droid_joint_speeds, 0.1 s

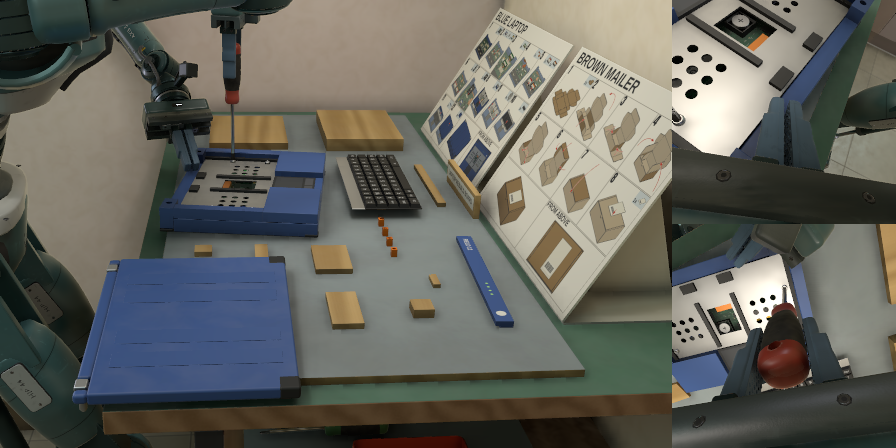R joints 96 -9 -85 82 -84 95 111, 358 136 200, -1 -1 -100, 32 95 -1, 33. L joints 63 74 -106 133 -84 15 -48, 283 107 49, 14 -82 -56, -99 -16 -1, 3. Torso joints 412. Base. Camera 151 -1304 506, 25 90 -37, 97 -25 3

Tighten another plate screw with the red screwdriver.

[0.00, 0.00, 0.00, 0.00, 0.00, 0.00, 0.00, 0.83, 0.00, 0.00, 0.00, 0.00, 0.00, 0.00, 0.00, 0.94, 0.000, 0.000, 0.000, 0.00]
